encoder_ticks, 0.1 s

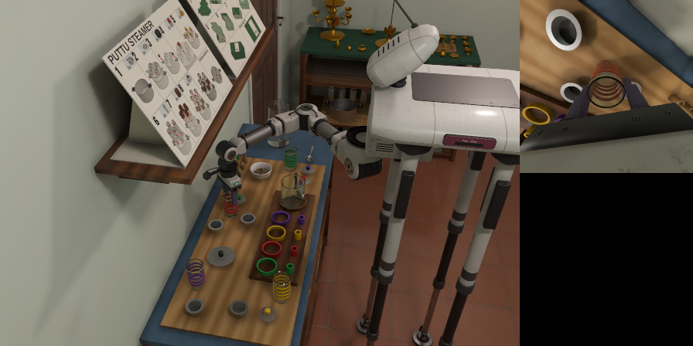R joints 56 89 -94 105 88 -86 5, 730 -31 877, 0 0 -100, 70 -71 0, 57. Torso joints 654. Base. Camera 277 1387 2113, 18 -78 -60, -98 -21 -2
2688,3062,975,3246,3052,1068,2100,57,654,0,0,2048

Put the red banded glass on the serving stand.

2688,3075,995,3254,3069,1052,2106,52,654,0,0,2048
